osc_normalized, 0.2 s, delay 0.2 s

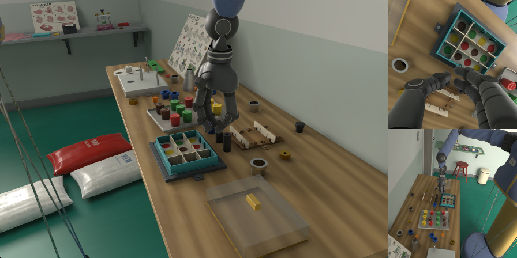R 571 -354 93, -2 9 -100, -19 98 9, 4, tips 0 -14 176, 15 13 178, -15 13 178. Camera 92 -931 460, 52 73 -45, 80 -59 -4

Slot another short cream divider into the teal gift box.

[0.161, -0.016, -0.006, -0.004, -0.002, 0.219, 0.95, 0.000, 0.000, 0.000, 0.000, 0.000, 0.000, 0.000, 0.000, 0.000]
